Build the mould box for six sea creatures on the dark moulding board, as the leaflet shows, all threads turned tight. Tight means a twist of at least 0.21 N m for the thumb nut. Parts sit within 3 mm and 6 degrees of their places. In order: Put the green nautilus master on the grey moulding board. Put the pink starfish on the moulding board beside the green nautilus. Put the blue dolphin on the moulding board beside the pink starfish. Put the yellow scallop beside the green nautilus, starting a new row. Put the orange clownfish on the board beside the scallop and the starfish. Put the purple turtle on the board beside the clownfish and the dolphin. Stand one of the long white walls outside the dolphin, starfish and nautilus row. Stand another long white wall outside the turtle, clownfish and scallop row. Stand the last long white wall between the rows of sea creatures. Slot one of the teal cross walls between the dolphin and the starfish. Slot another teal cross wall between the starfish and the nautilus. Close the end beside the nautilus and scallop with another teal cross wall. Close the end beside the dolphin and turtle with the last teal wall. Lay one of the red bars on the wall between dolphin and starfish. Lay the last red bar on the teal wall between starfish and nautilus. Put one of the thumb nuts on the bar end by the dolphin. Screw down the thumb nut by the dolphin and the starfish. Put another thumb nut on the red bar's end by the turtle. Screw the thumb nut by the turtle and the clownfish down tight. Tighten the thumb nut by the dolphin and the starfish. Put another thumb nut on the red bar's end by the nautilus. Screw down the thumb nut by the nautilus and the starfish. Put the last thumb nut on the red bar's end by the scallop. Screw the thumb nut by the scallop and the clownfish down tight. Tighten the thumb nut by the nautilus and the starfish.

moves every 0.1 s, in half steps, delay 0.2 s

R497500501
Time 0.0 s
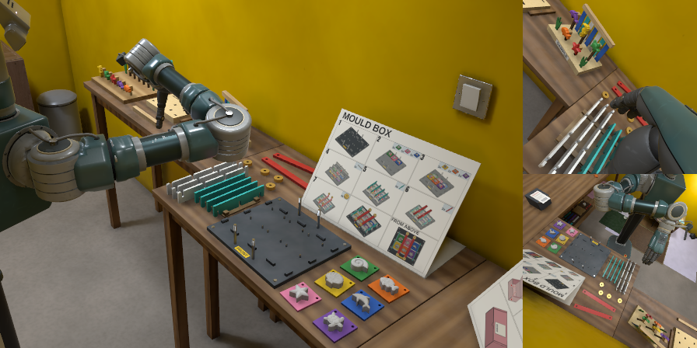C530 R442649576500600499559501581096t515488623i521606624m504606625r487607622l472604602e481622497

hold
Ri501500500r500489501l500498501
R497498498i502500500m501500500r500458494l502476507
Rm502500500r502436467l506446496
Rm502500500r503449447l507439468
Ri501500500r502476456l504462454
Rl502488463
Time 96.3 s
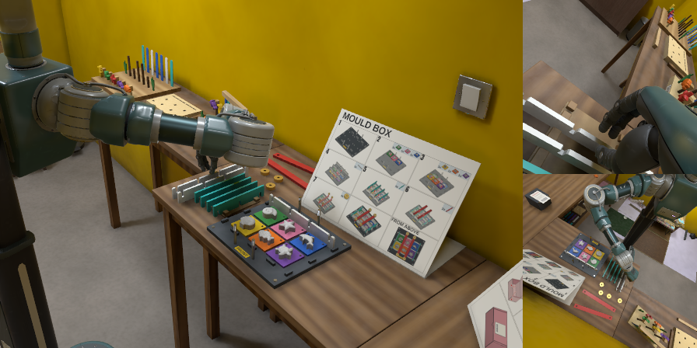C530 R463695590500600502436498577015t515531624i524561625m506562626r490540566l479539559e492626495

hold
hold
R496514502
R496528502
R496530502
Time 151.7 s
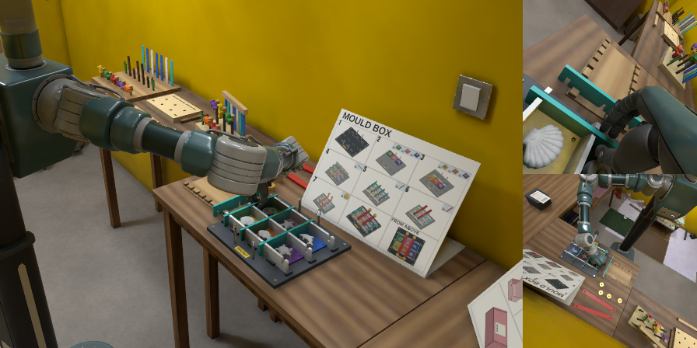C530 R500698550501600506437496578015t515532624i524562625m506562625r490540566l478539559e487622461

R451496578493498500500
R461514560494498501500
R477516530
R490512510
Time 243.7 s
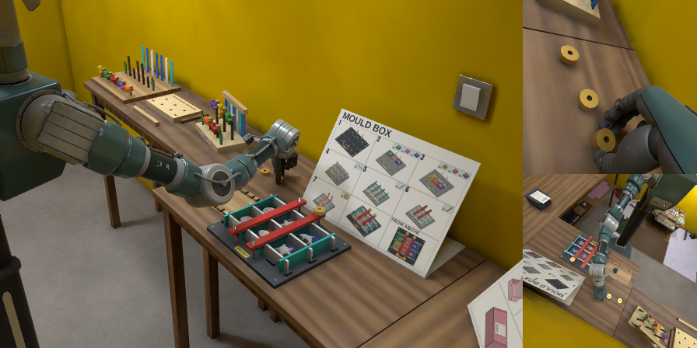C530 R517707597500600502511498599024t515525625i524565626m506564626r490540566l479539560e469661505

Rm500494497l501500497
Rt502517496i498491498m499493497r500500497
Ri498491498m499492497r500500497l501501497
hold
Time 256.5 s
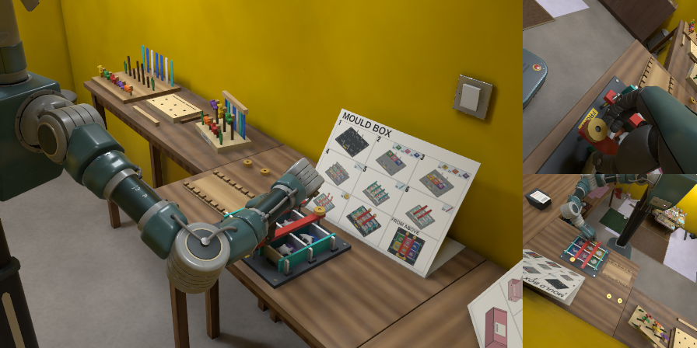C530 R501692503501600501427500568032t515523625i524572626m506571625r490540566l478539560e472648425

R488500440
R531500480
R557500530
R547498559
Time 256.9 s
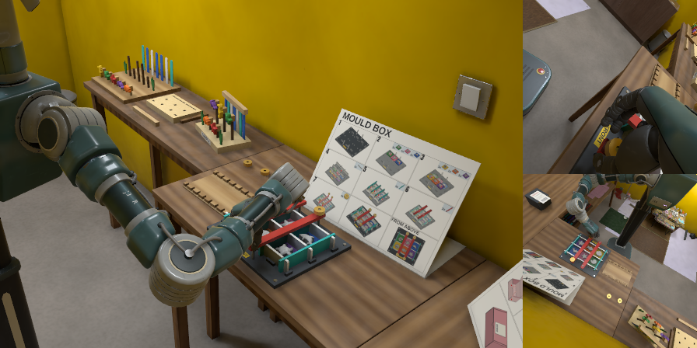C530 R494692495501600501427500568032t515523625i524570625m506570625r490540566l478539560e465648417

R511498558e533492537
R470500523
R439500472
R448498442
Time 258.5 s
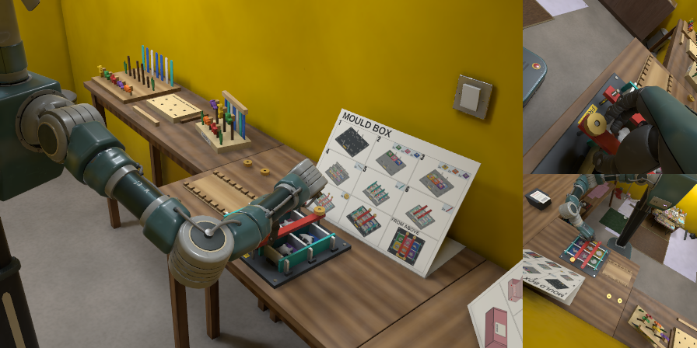C530 R503692502501600501427500568033t515523625i523574626m506570625r490540566l478539560e473643423

R437498461i501500500e449530457
R463500438i500504501
R499500446
R541500494i500503500
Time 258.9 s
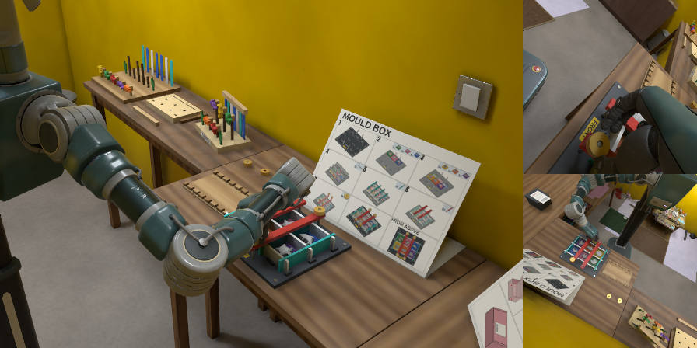C530 R496692501501600501426500568034t511519625i523566624m506570625r490540566l478539560e469647420

R561500542i500502500
R539498563
R500498553m499493499
R455500505i499495500m500499500
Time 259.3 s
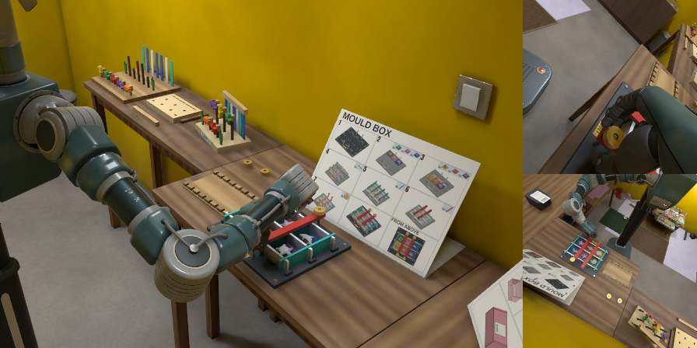C530 R499692498500600501426499567035t515523625i524572625m507576626r490540566l478539560e470646421

R436498458
R461498437
R499498448
R541498494
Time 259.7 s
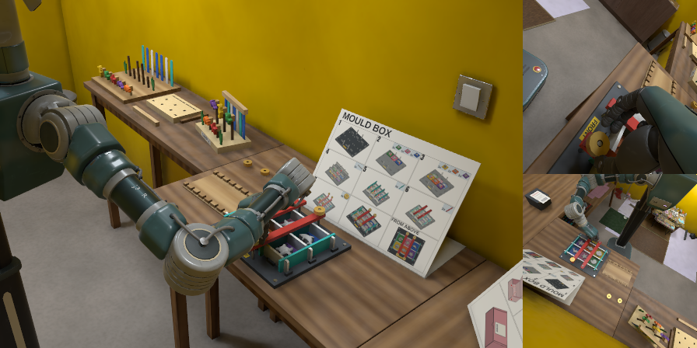C530 R496692501501600501426500567036t511519625i523570626m506570625r490540566l478539560e469646420

R559500541i500501500
R544498552
R510500534m499493498
R479500505i499493499m500498500
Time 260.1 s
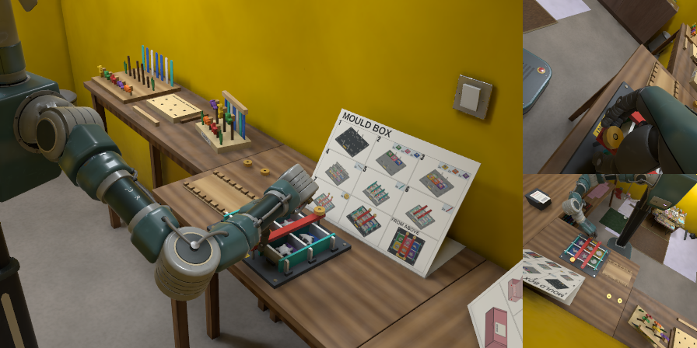C530 R499692498500600502426499567035t515523625i524572626m507576627r490540566l478539560e470645420

R469498486
R477498481i500499500m500501500
R488500489
Ri500501500
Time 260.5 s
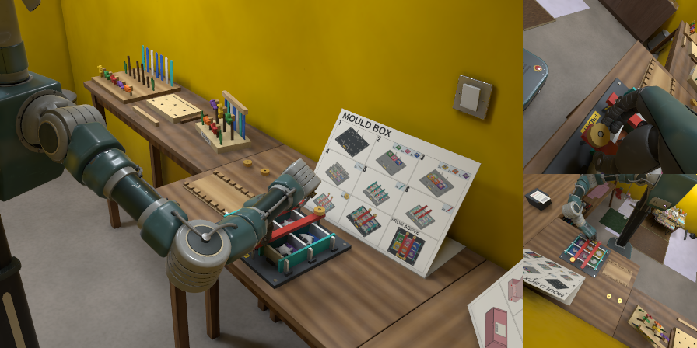C530 R499692501501600501426500568031t515524625i524570625m507570626r490540566l478539560e471644421

R497498501
hold
hold
hold
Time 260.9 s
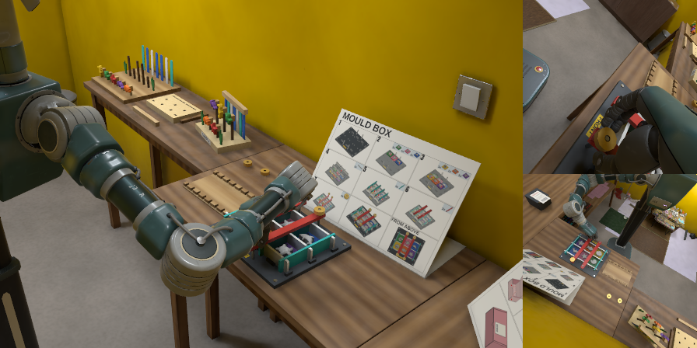C530 R498692500501600501426500568032t515524625i524570625m506571625r490540566l478539560e470644420

Rt500505500i500496500m500496500
Rt500506500i500495500m500495500
Ri500495500m500495500
Rt500501500i500495500m500498500
Rt501511497i499495498m500496498l500500499
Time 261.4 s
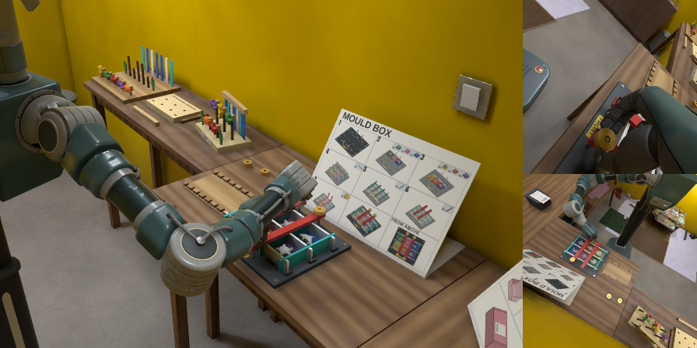C530 R498692500501600501426500568025t515527625i524567626m506567625r490540566l478539560e470644420

R498500499t502526491i498488496m499489495r500501498l501500498
Rt504536484i498483494m499484493r500500497l501500497
Rt504532487i498484495m499485494
Ri498483494r500500497l501501497
Rt504531487m500485494r500500497
Rl501501498
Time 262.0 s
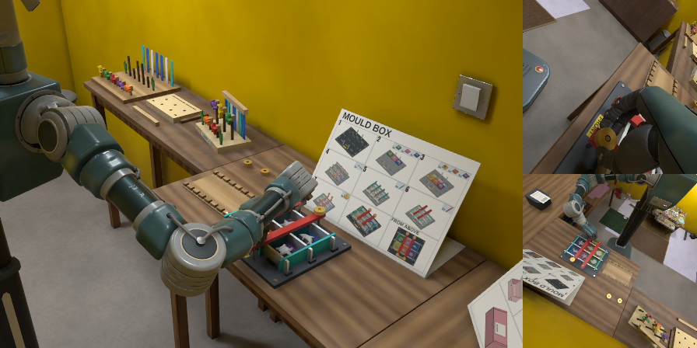C530 R498692499501600501426500568020t515530624i525566625m506566624r490540563l479539557e470644420

Rt503527490i497486496m500488496r500500497l500500498
Rt503526490i497487496l500500498
Rr500501497l500500498
R496498499500514500500m500488495l500501498
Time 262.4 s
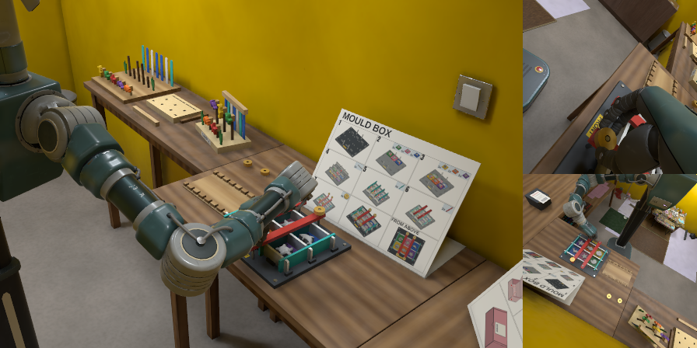C530 R498692499501600501426500568020t515530624i525565625m506566625r490540560l479540554e470644420

R496498499500534500500
R496498499501546498500t504527489i497485495m500487495r500501499
R496498499501550498500t505529488m499486494l500501499
R497498501500550500500t506532486i497483494m499485493r499501499
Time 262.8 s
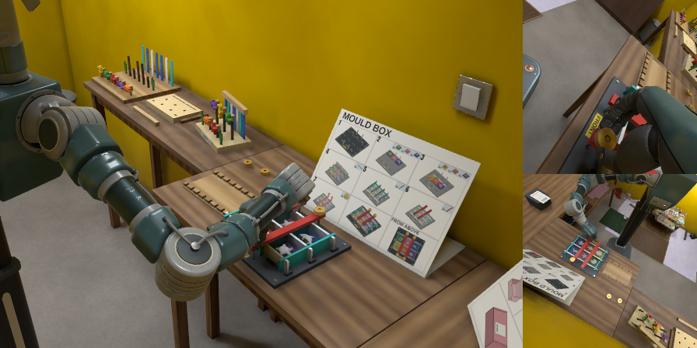C530 R498692499501600501437499577020t514530624i524565625m507566625r490541557l479541552e468646418

R497498501500552500500t507534485i497482494m499484493r499501499
R497498501498550499500t507535484
R497498501498550499500t507537483i497481493m499483492r500502499
R497498501500550500500i497480493
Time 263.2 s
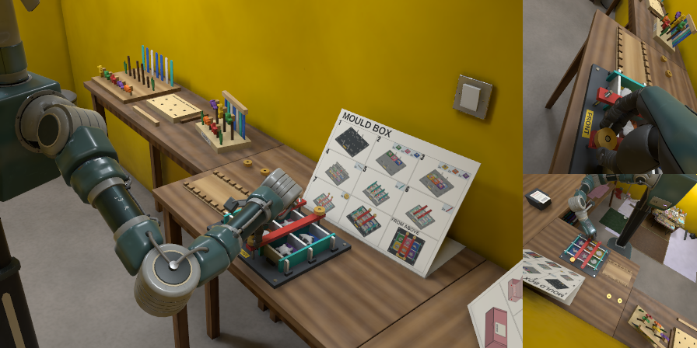C530 R497692499501600501467499594020t514530624i524565625m506566625r490542556l478542551e460650413

R497498501501552498500e462514481
R497498501501552498500t509536483
R497498501500550500500
R499498502500536500500
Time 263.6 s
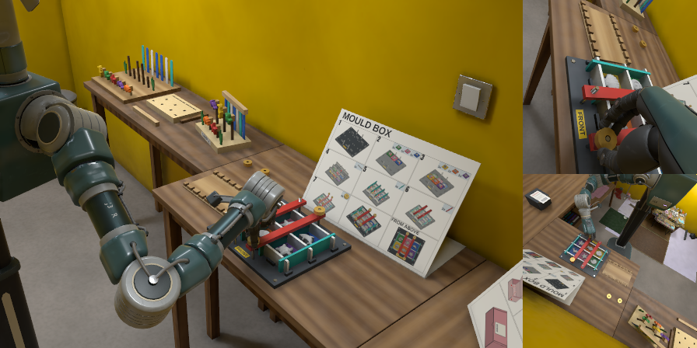C530 R497692499501600501501499600019t511530624i525564625m506565625r490543556l478542551e452654410

R499498502500518500500t512536483
hold
hold
hold
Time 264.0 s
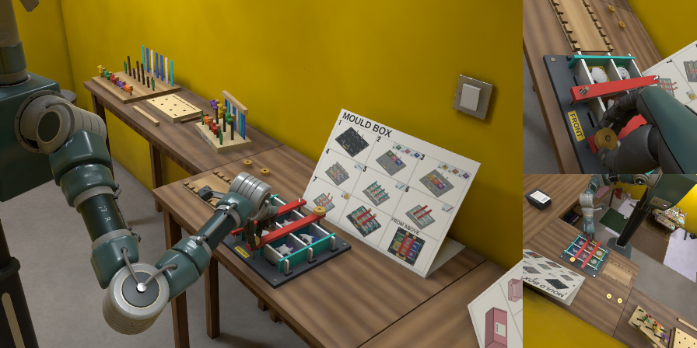C530 R497692499501600501521498598019t511531624i525564625m506565625r490543556l478542551e448656408

R497498501498516499500
R497498501498532499500t513537482i495480492
R497498501500542500500
R497498501500542500500
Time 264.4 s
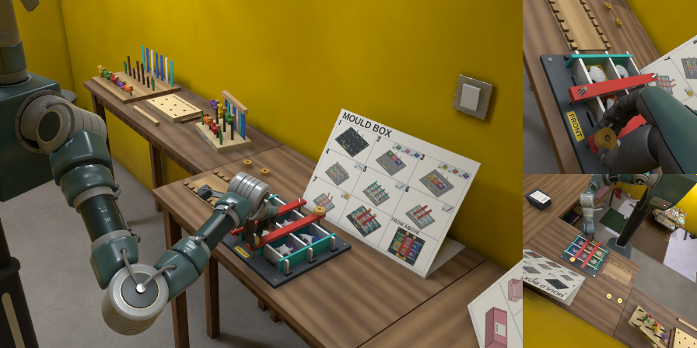C530 R497692499501600501527499596019t512531624i525564625m506565625r490543556l478542551e447656408

R497498501500542500500
R499496502500538500500
R500496500500526500500
hold
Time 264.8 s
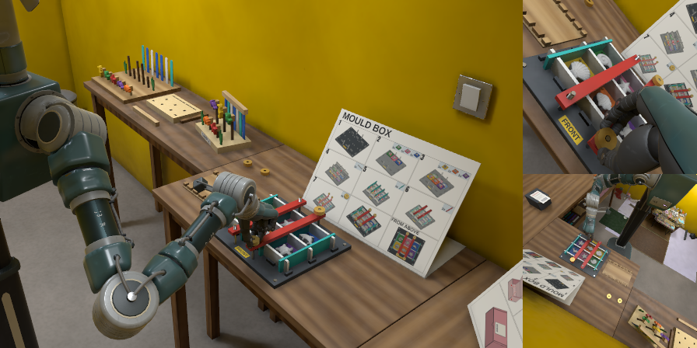C530 R497692499501600501552499585019t511530624i523565625m506565625r490543556l478542551e443661409

Rt515537482
hold
hold
R497498501498518499500
R497498501498534499500t516537482
